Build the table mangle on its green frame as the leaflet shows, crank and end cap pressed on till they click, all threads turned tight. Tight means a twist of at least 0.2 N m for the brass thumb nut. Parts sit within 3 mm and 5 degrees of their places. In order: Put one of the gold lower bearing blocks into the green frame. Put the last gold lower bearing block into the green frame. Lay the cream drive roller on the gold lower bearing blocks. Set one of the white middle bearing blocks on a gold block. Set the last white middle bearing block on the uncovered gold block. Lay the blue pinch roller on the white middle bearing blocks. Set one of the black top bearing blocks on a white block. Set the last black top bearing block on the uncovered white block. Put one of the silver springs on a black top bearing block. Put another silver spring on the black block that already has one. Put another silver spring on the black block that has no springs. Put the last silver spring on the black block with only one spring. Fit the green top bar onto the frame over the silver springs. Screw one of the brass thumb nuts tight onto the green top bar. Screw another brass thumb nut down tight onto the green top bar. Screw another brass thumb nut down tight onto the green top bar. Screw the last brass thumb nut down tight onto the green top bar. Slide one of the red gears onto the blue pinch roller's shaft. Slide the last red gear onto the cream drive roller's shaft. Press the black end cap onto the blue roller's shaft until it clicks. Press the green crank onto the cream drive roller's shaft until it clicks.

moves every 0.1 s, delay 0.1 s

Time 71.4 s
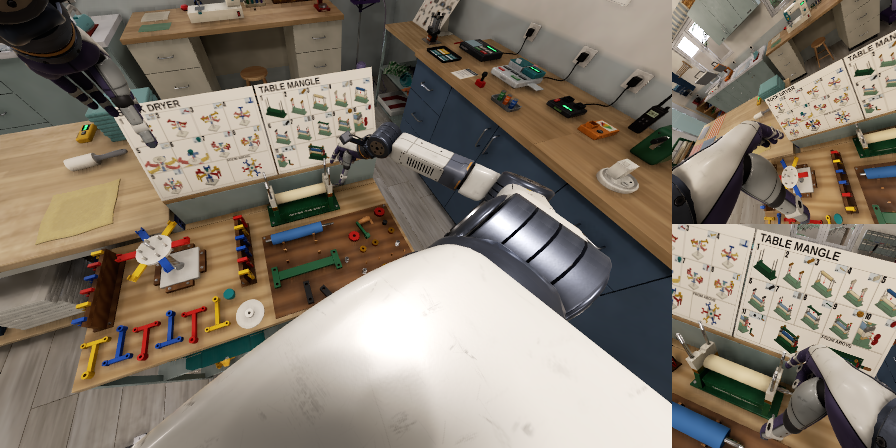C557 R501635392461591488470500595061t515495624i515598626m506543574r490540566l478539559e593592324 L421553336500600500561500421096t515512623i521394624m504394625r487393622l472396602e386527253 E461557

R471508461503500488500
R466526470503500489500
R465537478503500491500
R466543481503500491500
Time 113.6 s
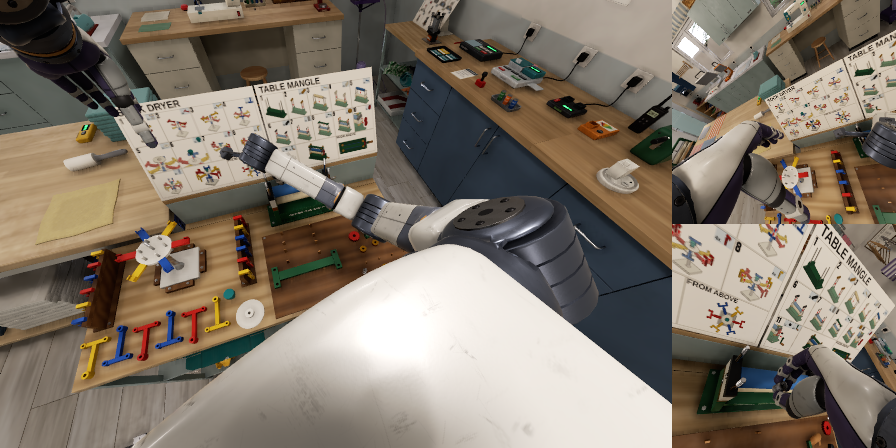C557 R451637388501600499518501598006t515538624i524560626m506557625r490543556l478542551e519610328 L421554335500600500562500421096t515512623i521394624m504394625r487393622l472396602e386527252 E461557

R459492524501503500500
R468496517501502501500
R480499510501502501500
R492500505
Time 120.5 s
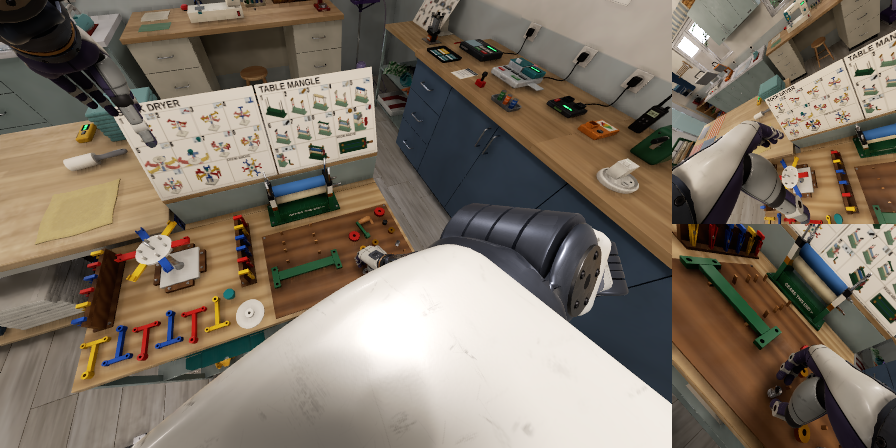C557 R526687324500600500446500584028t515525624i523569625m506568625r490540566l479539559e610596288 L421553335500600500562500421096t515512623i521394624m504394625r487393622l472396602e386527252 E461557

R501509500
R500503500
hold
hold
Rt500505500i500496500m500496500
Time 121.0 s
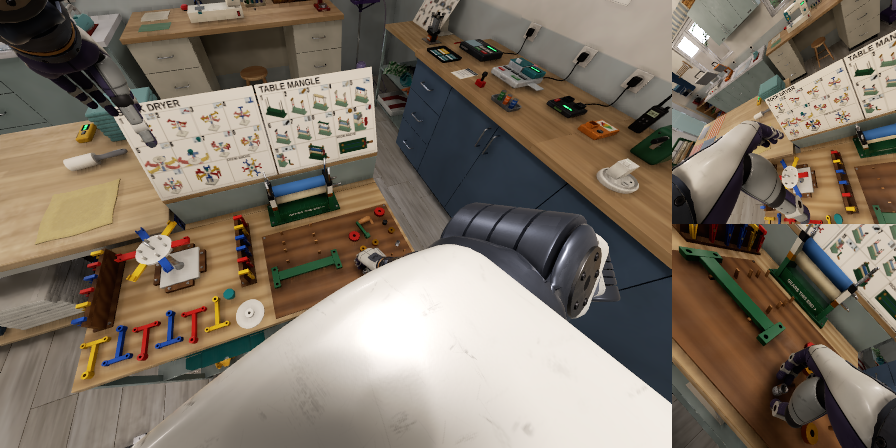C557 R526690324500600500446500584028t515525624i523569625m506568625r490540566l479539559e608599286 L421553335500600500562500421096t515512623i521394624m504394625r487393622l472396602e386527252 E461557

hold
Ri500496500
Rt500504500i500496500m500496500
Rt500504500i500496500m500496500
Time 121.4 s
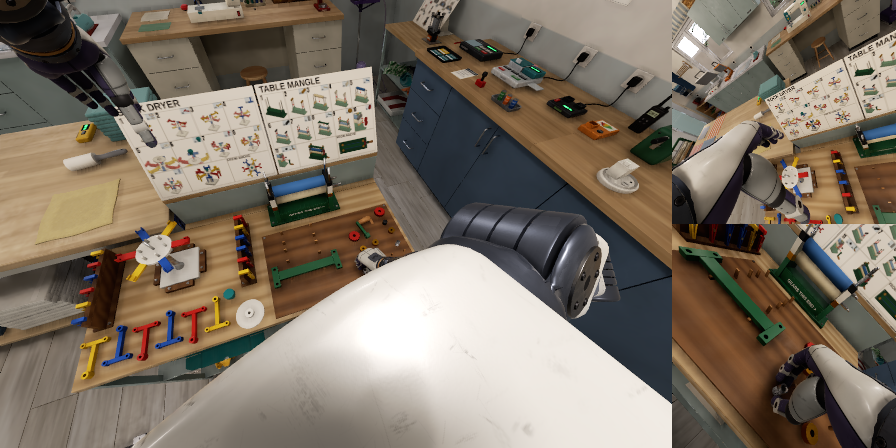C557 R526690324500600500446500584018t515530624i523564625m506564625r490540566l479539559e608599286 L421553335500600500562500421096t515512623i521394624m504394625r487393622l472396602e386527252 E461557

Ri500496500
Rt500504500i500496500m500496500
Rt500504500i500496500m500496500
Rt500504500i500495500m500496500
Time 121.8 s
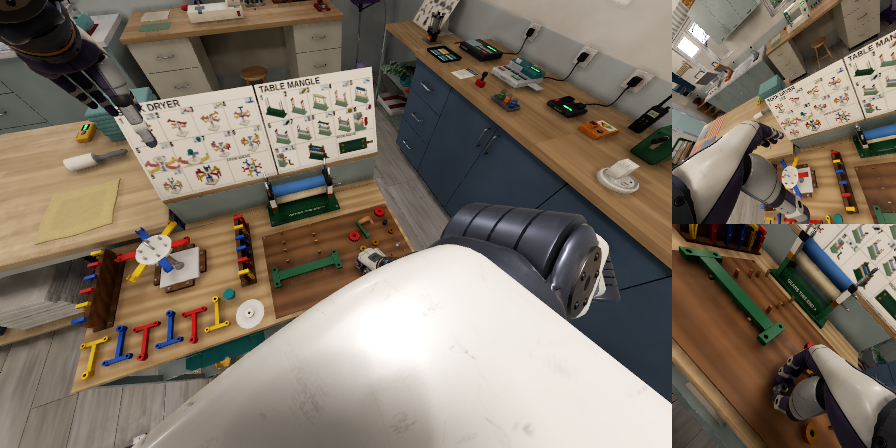C557 R526690324500600500446500584011t515534624i523560625m506559625r490540566l479539559e608599286 L421553335500600500562500421096t515512623i521394624m504394625r487393622l472396602e386527252 E461557

Rt500501500i500499500m500501500
Rt500505498i500498499m500499499
Rt501510496i499497498m500497498r500500497l500500498
R500498500t501511496i499495498m500495498
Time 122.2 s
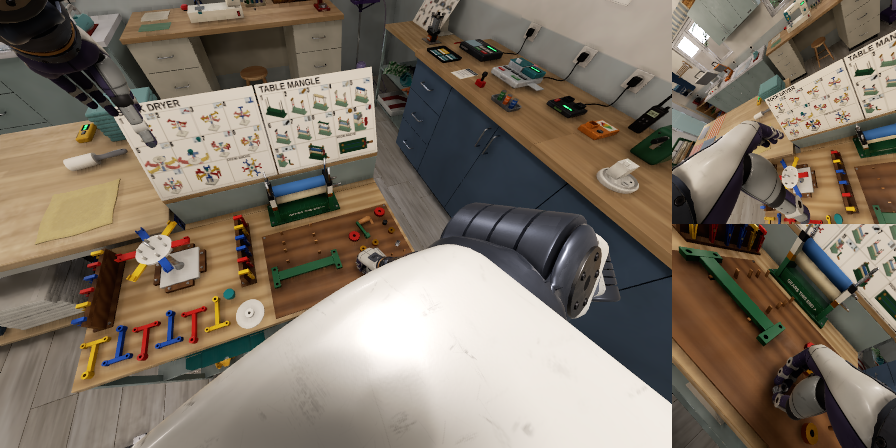C557 R526690324500600500446500584008t515536624i524559625m506559625r490540565l479539559e608599286 L421553335500600500562500421096t515512623i521394624m504394625r487393622l472396602e386527252 E461557

R499488500t501508497r500500497l501500497
R497477502500501500500t501507498r500500497l501501497e506487512
R490469508500504500500r500500497
R481466515500507500500t501508498r500500497l500500498
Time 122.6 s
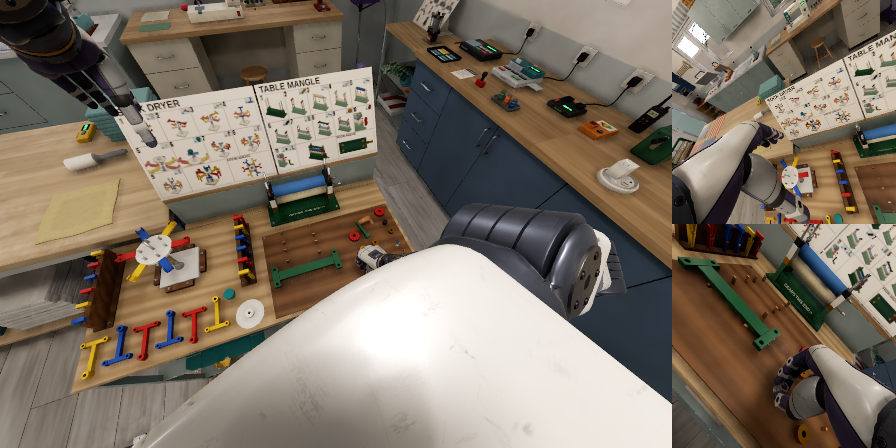C557 R525684325500600500447500585007t515536624i524558625m507558625r490540562l479540556e609596288 L421553336500600500562500421096t515512623i521394624m504394625r487393622l472396602e386527253 E461557

R471468522500511500500t501509497r500500497l500500498
R464471527500513500500t501510497l500500498
R462474528500514500500r500501497l500501498
R462474528500514499500i499495498l500501498e459537512
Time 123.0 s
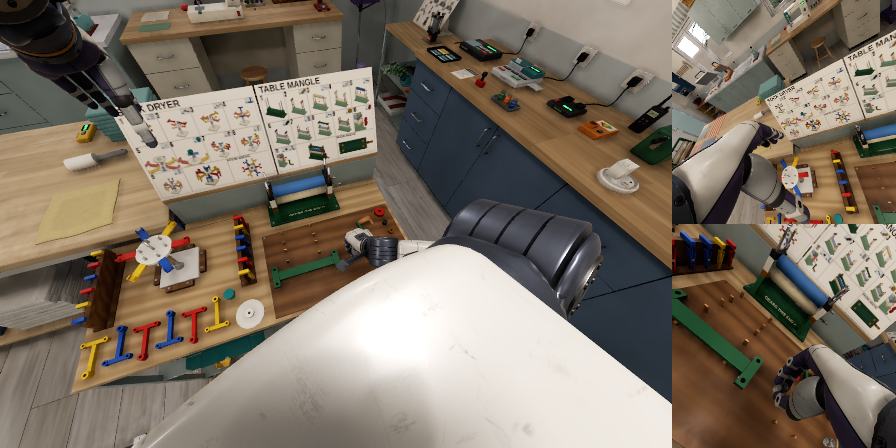C557 R512671334500600500462500592007t515536624i524558625m507558625r491540559l479540553e604602293 L421553335500600500562500421096t515512623i521394624m504394625r487393622l472396602e386527252 E461557

R461473528500514500500e454535515
R462474528500514500500r499501499l500501499
R463474528500514500500
R462474527500513500500
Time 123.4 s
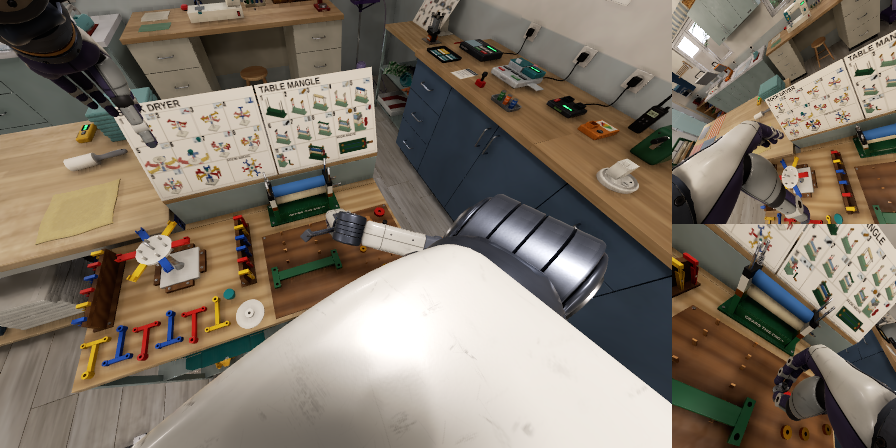C557 R495659348500600500484500599007t515536624i524558625m507558625r490542557l478541551e579620300 L421553335500600500562500421096t515512623i521394624m504394625r487393622l472396602e386527252 E461557

R462473528500514500500r500502499
R462473528500514500500
R462473529501514499500e438504524
R462474528501514499500e440497524
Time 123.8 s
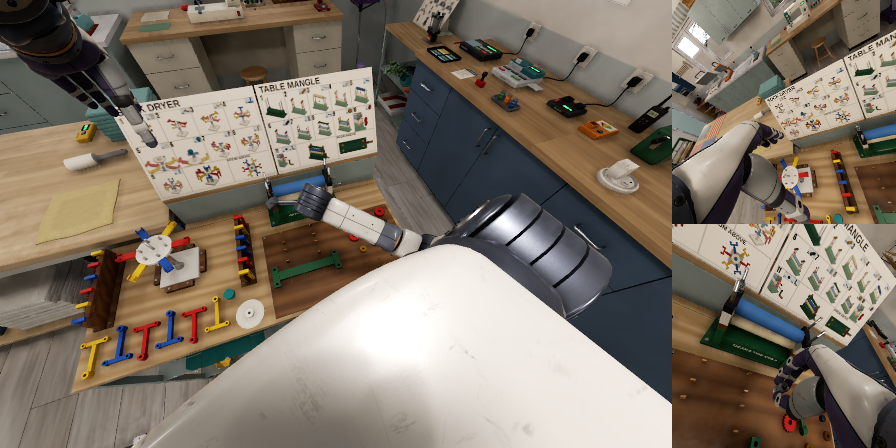C557 R481649358500600499502501600007t515536624i524558625m507558625r490543556l478542551e559625306 L421553335500600500562500421096t515512623i521394624m504394625r487393622l472396602e386527253 E461557

R460475528501514500500e439492523
R460477527500514500500
R458480527500514500500
R457484527500514500500
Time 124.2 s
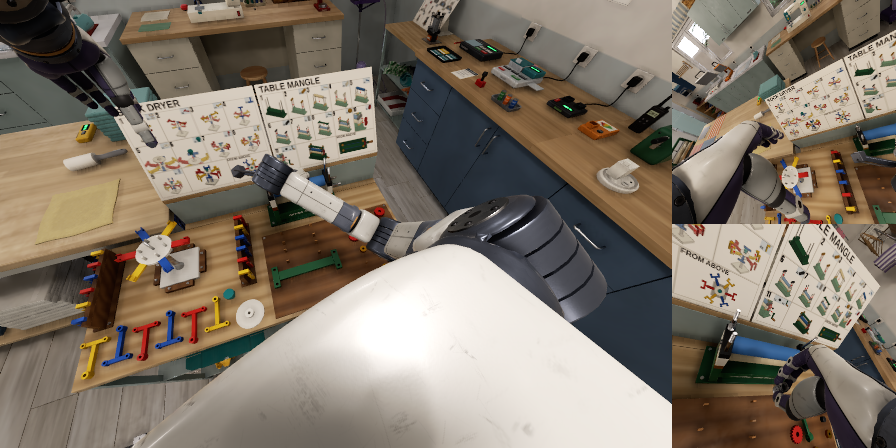C557 R462638372500600499525501597007t515536624i524558625m507558625r490543556l478542551e527620318 L421553335500600500562500421096t515512623i521394624m504394625r487393622l472396602e386527252 E461557

R455489525501514500500
R456492523501514500500
R464495518501511500500
R475498513501507501500
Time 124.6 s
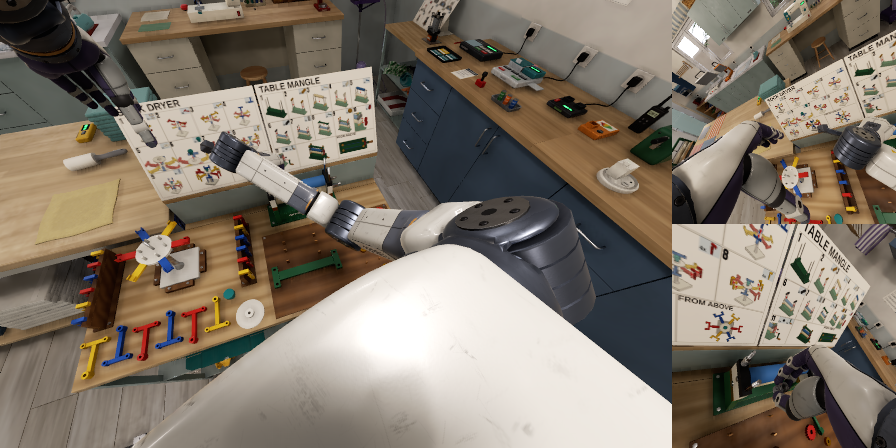C557 R446634381501600499542500591007t515536624i524558625m507558625r490543556l478542551e509611321 L421553335500600500562500421096t515512623i521394624m504394625r487393622l472396602e386527252 E461557

R487500507501504501500
hold
hold
hold
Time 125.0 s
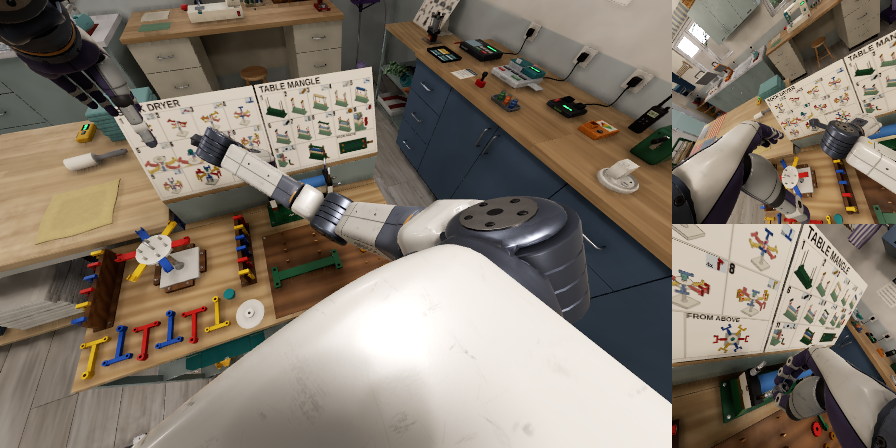C557 R441634383500600500546500589007t515536624i524558625m507558625r490543556l478542551e500606322 L421553335500600500562500421096t515512623i521394624m504394625r487393622l472396602e386527252 E461557

R500500500
hold
R499502499
R500505498
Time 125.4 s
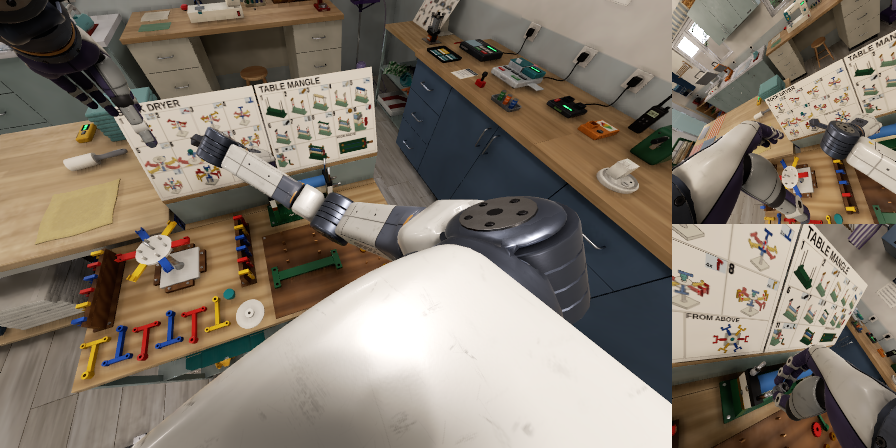C557 R441634383500600500546500589007t515536624i524558625m507558625r490543556l478542551e500606322 L421553335500600500562500421096t515512623i521394624m504394625r487393622l472396602e386527252 E461557

R501507497
R501507499
R500505500
R500503500
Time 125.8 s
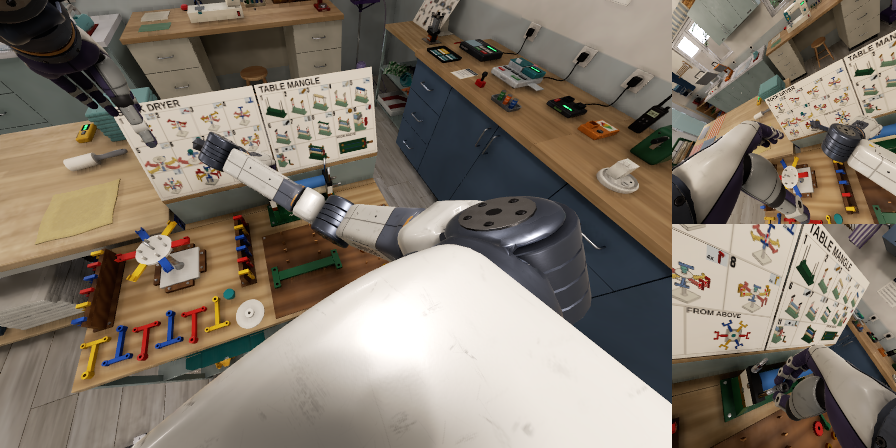C557 R441636383500600500546500589007t515536624i524558625m507558625r490543556l478542551e501607321 L421553335500600500562500421096t515512623i521394624m504394625r487393622l472396602e386527252 E461557

hold
Rm499495498
hold
R500509500
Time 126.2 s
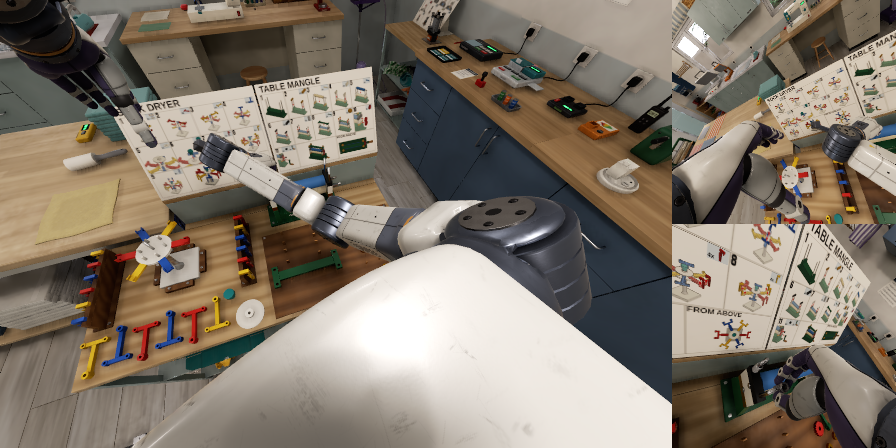C557 R441637383500600500546500589006t515537624i524558625m506558625r490543556l478542551e501607321 L421553335500600500562500421096t515512623i521394624m504394625r487393622l472396602e386527252 E461557

R500526500
R500534500e504506496
R500530500
R500520500
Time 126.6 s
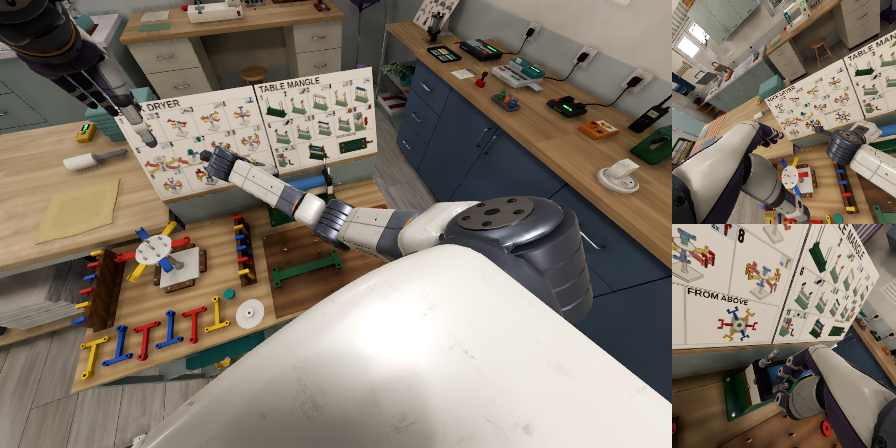C557 R441647383500600500546500589006t516537624i524559625m506557624r490543556l478542551e502609320 L421553335500600500562500421096t515512623i521394624m504394625r487393622l472396602e386527252 E461557

R500510499
R500504500
hold
hold
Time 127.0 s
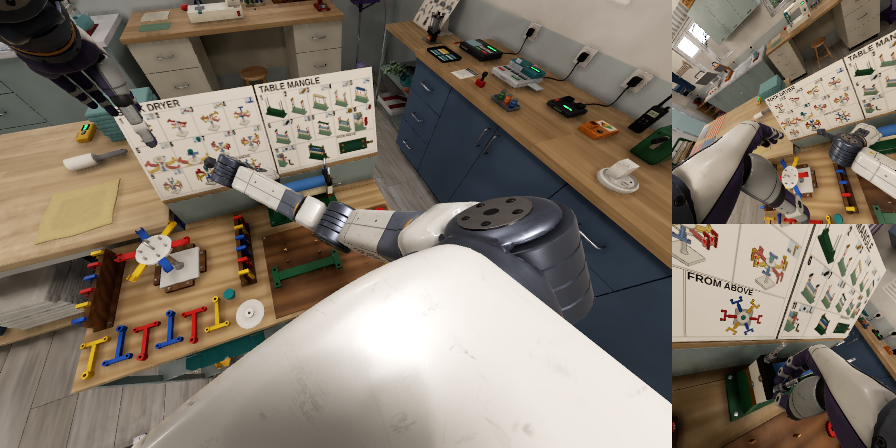C557 R441651383500600500546500589006t516537624i524559625m506557624r490543556l478542551e502610319 L421553335500600500562500421096t515512623i521394624m504394625r487393622l472396602e386527253 E461557

R500500500
hold
Rt500504499i499497499m500498499
Rt500501500i500499500m500499500
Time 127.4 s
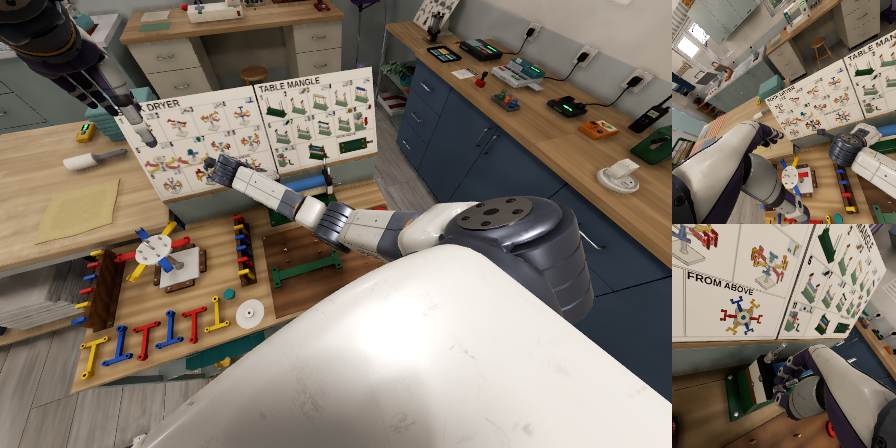C557 R441651383500600500546500589006t516537624i524559625m506557624r490543556l478542551e502610319 L421553335500600500562500421096t515512623i521394624m504394625r487393622l472396602e386527252 E461557

Rt500498500i500502500m500502500
Rt500496500i500504500m500504500
Rt500491500i500509500m500510500r500499502l500499501
Rt500490500i500509500m500510500r500496503l500498504
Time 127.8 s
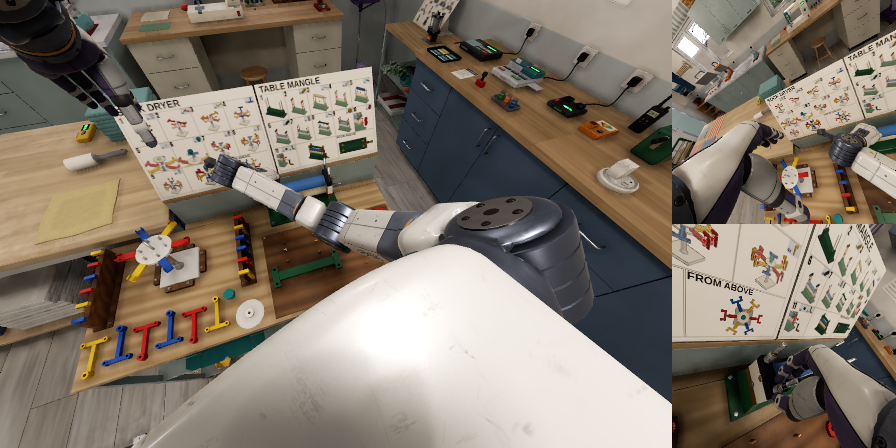C557 R441651383500600500546500589012t515534624i524562625m506560625r490543556l478542551e502610319 L421553335500600500562500421096t515512623i521394624m504394625r487393622l472396602e386527252 E461557

Rt500493500i500505500m500507500r500499505l500499503
Rr500499503l501499505
Rr500501505
Rr500499505l500500503
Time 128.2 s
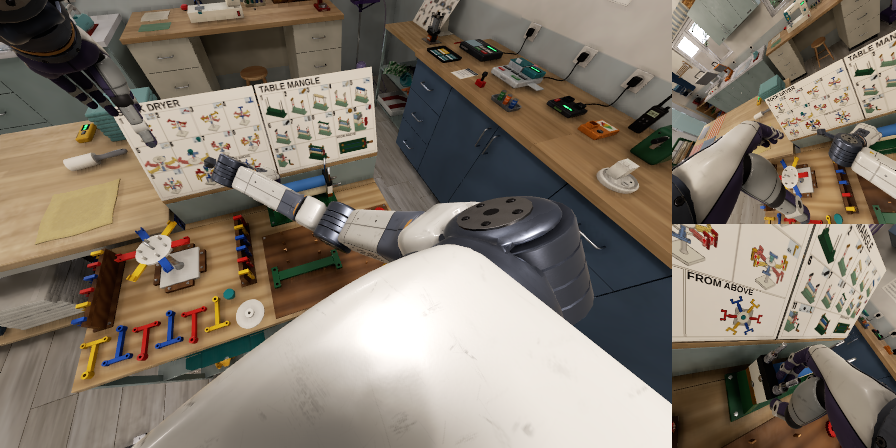C557 R441651383500600500546500589028t515526624i524568625m506569625r490541561l478540556e502610319 L421553335500600500562500421096t515512623i521394624m504394625r487393622l472396602e386527252 E461557

R500493500r500499505l500500502
R500480500r500500502l500500502
R504468499r500500501
R511462498
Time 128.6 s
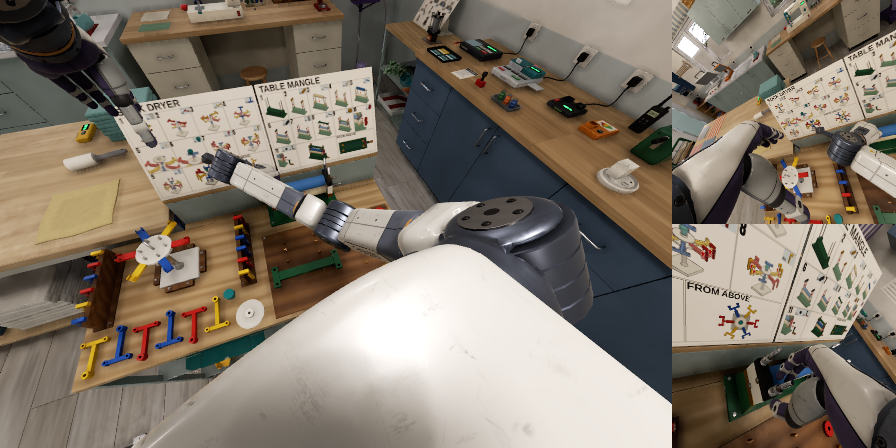C557 R441646383500600500546500589028t515525624i524568625m506569625r490540566l478540559e502609319 L421553335500600500562500421096t515512623i521394624m504394625r487393622l472396602e386527252 E461557

R525470496500501500500
R541488493500502500500
R552503491499503500500e544522497
R556508490499503500500e547521495
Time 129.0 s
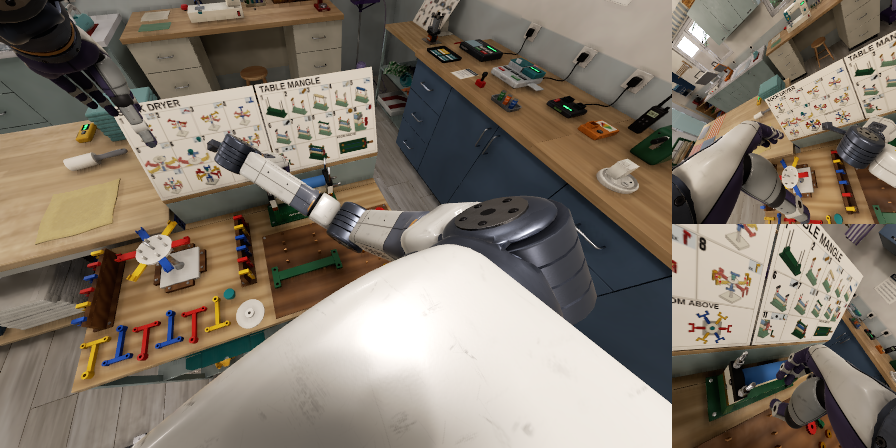C557 R454636380500600501548500588028t515525624i524568625m506569625r490540566l478540559e510612321 L421553336500600500562500421096t515512623i521394624m504394625r487393622l472396602e386527253 E461557

R555508491500503499500e547518493
R555508490500503499500
R554507490499503499500
R554507490499503500500
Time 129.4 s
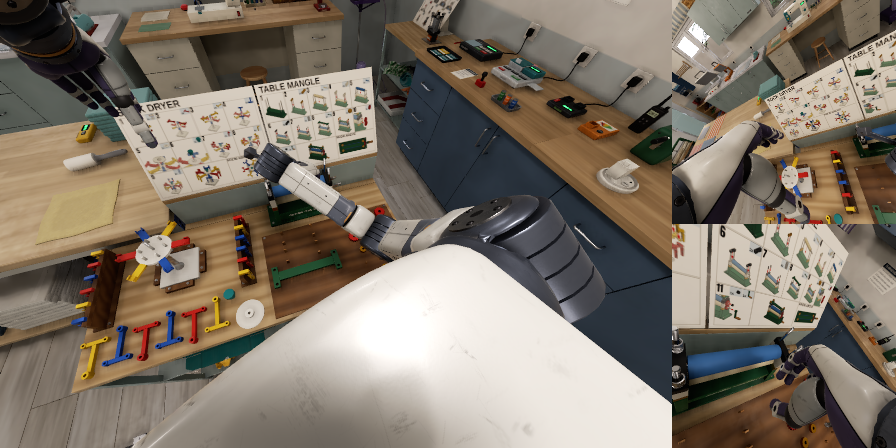C557 R477640376500600500552500586028t515525624i524568625m506569625r490540566l478540559e530621317 L421554335500600500562500421096t515512623i521394624m504394625r487393622l472396602e386527252 E461557

R554508490500503500500
R554510488500503500500
R553513486500504499500e548504480
R550515483499504499500e547502477
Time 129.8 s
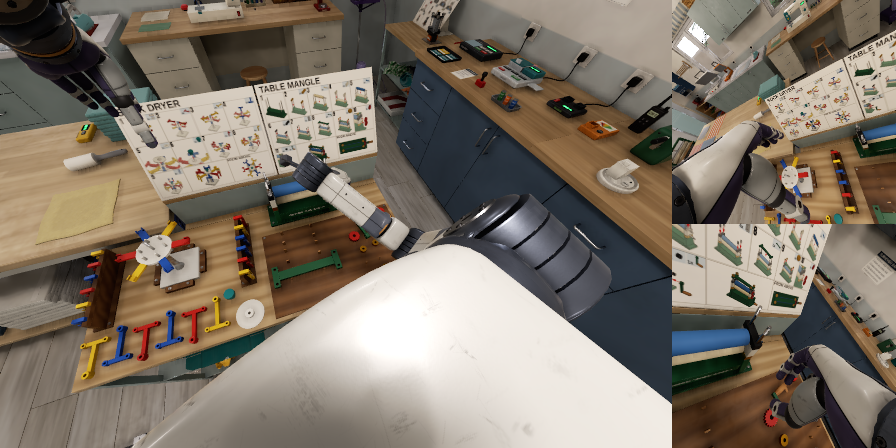C557 R500643371499600500555500583028t515525624i524568625m506569625r490540566l478540559e549625310 L421554335500600500561500421096t515512623i521394624m504394625r487393622l472396602e386527252 E461557

R547518480499503500500e545500472
R546521477500503500500e545498466
R544524474500503499500e542496463
R540525472500503499500e538494462
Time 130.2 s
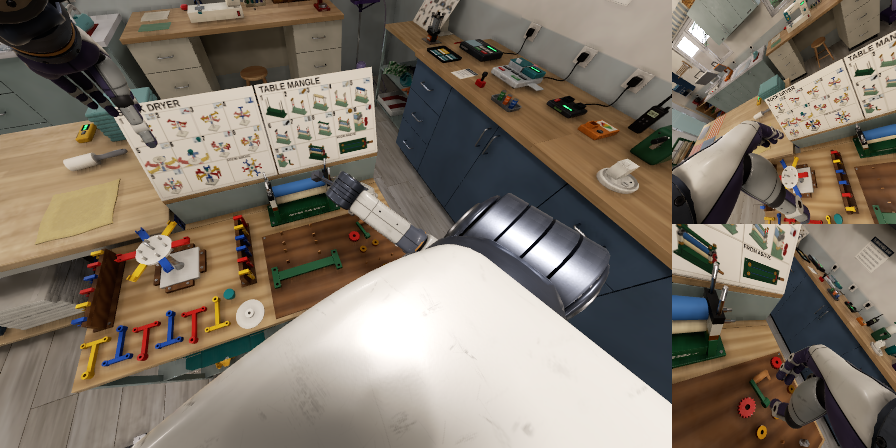C557 R520651362500600500559500581028t515525624i524568625m506569625r490540566l478540559e569625298 L421553335500600500562500421096t515512623i521394624m504394625r487393622l472396602e386527252 E461557

R539527470500503500500e537490460
R538527470500503500500e534487460
R538528470500503500500e531485460
R537528470500503500500e528483461
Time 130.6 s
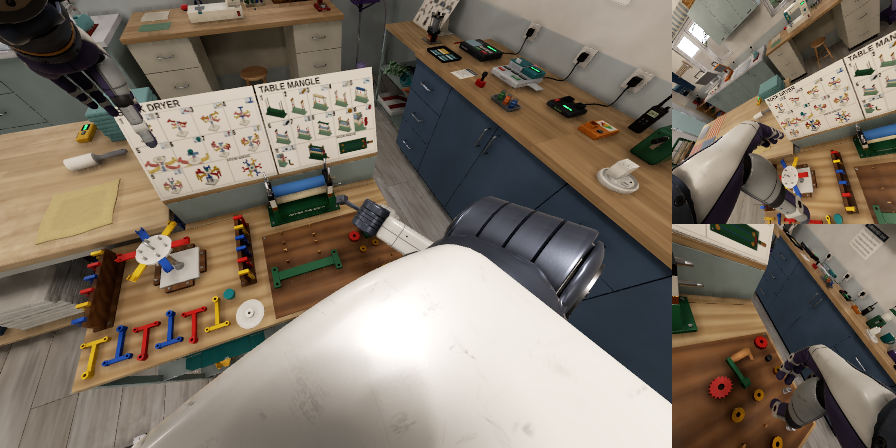C557 R538664347500600500563500578028t515525624i524568625m506569625r490540566l478540559e588619276 L421553335500600500562500421096t515512623i521394624m504394625r487393622l472396602e386527252 E461557

R537528471500503500500e525480463
R537527471500503500500e522479465
R533524473500503499500e518480470
R526518479500502499500
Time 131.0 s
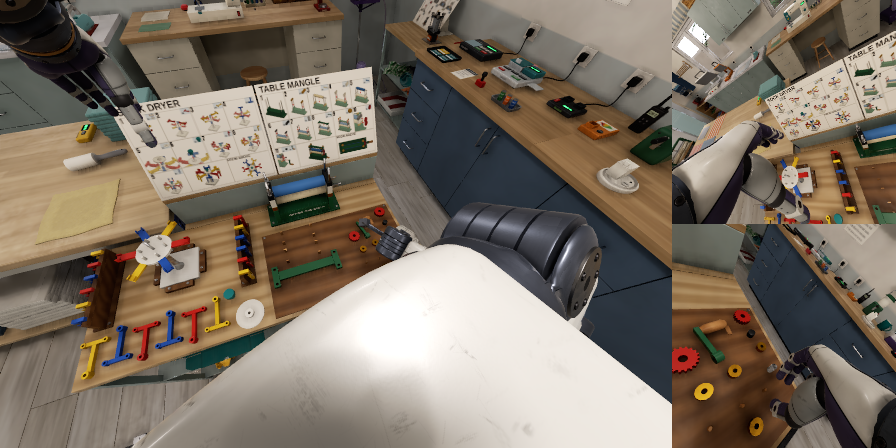C557 R552674336500600500566500575028t515525624i524568625m506569625r490540566l478540559e596613264 L421553336500600500562500421096t515512623i521394624m504394625r487393622l472396602e386527252 E461557

R516512488
R507506495500501500500
hold
hold
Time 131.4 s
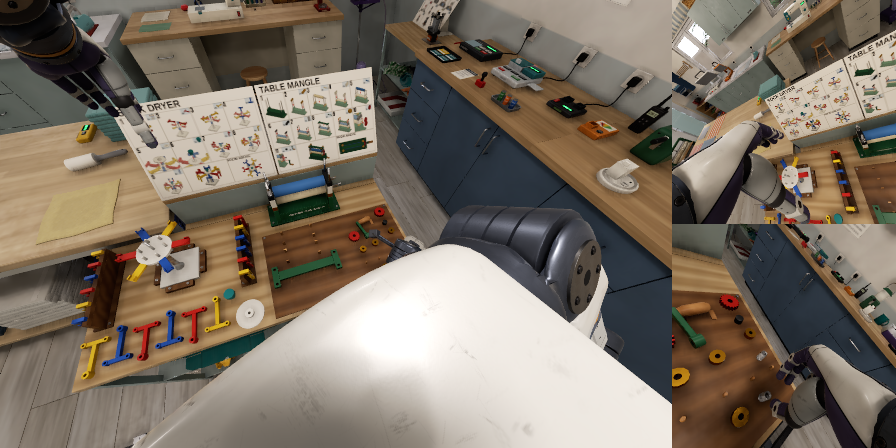C557 R557679332500600500567500574028t515525624i524568625m506569625r490540566l478540559e599609258 L421554335500600500562500421096t515512623i521394624m504394625r487393622l472396602e386527252 E461557

hold
R498508499
R497516499
R497521499
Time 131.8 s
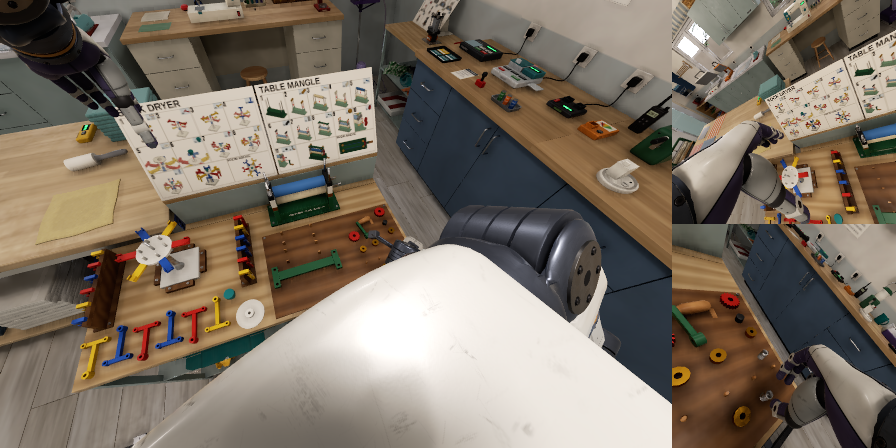C557 R557681332500600500567500574028t515525624i524568625m506569625r490540566l478540559e599609258 L421554335500600500562500421096t515512623i521394624m504394625r487393622l472396602e386527253 E461557

R498521499
R499519499e496505502
R500515500
R500509501
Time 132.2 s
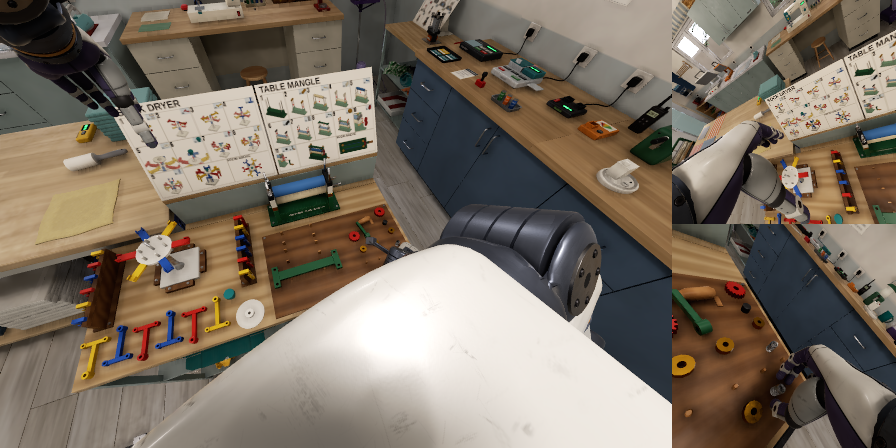C557 R556690331500600500567500574028t515525624i524568625m506569625r490540566l478540559e596612258 L421553335500600500562500421096t515512623i521394624m504394625r487393622l472396602e386527252 E461557

hold
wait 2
Rt500504500i500496500m501496500
hold
Ri500496500
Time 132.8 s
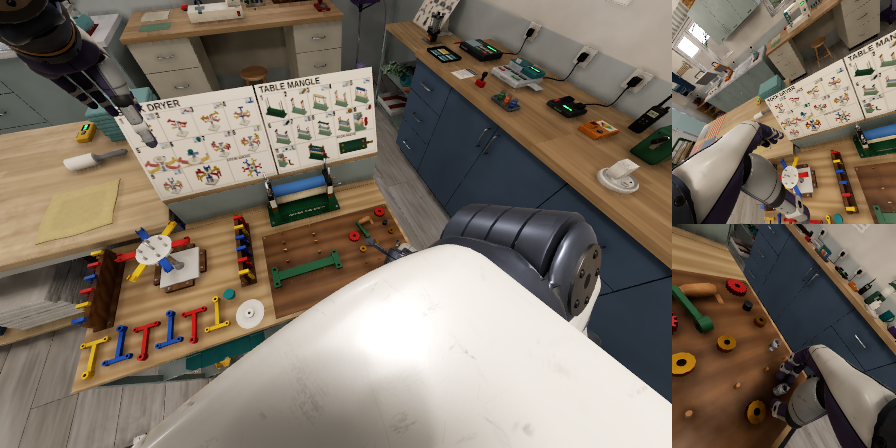C557 R556690331500600500567500574027t515526624i524567625m506568625r490540566l478540559e595613258 L421553336500600500562500421096t515512623i521394624m504394625r487393622l472396602e386527252 E461557

Rt500503500i500496500m500496500
Rt500503500i500496500
Ri500496500m500496500
Rt500503500i500496500m500496500
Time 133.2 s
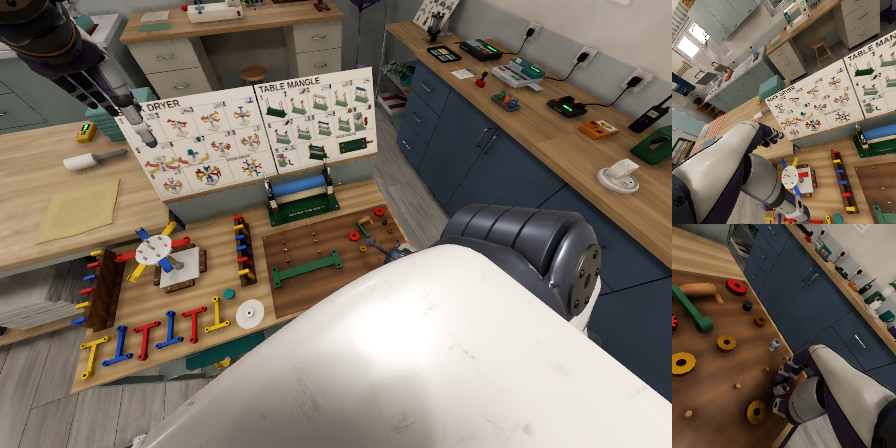C557 R556690331500600500567500574017t515530624i524562625m507563625r490540566l478540559e595613258 L421553335500600500562500421096t515512623i521394624m504394625r487393622l472396602e386527252 E461557

Rt499503500i500496500m500496500
Rt499503500i500495500m500496500
Rt500504500i500495500m500496500
Rt500499500i500495500m500501500
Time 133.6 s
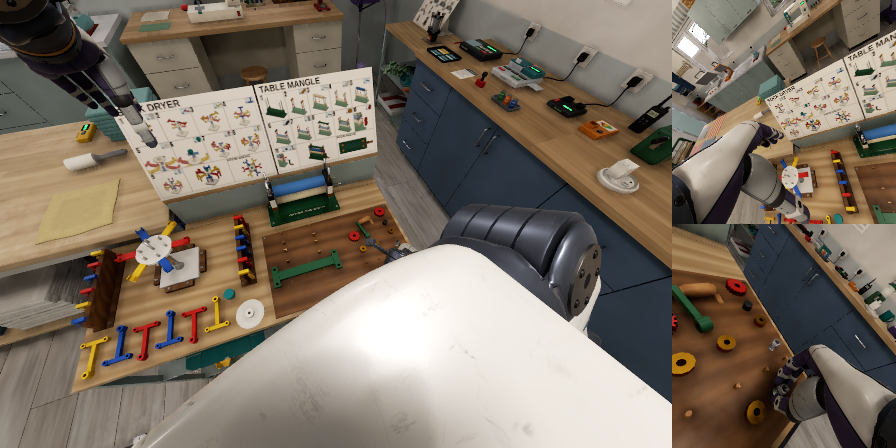C557 R556690331500600500567500574010t515533624i524557625m507558625r490540566l478540559e595613258 L421553335500600500562500421096t515512623i521394624m504394625r487393622l472396602e386527252 E461557

Rt500503499i499499499m500499499
Rt501508498i499498499m499497499r500500498l501500499
Rt501511497i499498498m499495498r500500497l501500497
R500493500t501508498i499498499m500497499
